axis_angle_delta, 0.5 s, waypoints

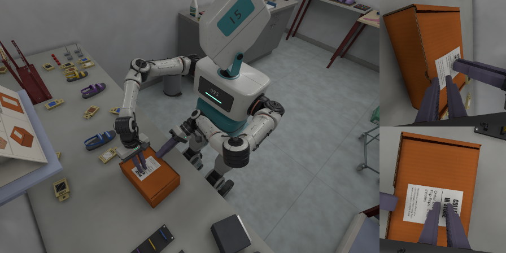R 561 -26 931, 0 21 -98, 100 3 1, 13. L 462 -25 941, 81 -15 -56, 57 1 82, 13. Base. Camera 728 393 1730, -48 -44 -76, -72 69 6

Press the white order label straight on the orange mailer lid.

right position: -0.8 0.0 1.1; rotation: 0.24 0.81 0.53 0.2; gripper: 1.4
left position: -2.2 4.6 2.5; rotation: -0.07 1.00 0.00 9.6; gripper: 1.7
base: -0.1 0.0 0.0
